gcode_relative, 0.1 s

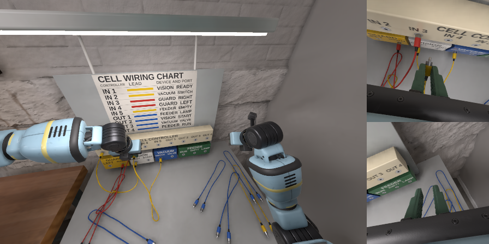R 513 -238 250, 67 -1 -75, -1 -100 0, 21. L 481 231 192, 42 4 -91, 12 -99 1, 12. Base. Head 0 34. Camera 97 0 642, 83 0 -56, 0 -100 0

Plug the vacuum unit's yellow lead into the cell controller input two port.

T2 G91 G1 X-1.9 Y26.1 Z-3.0 A0.0 B-0.2 C1.0 S0.0
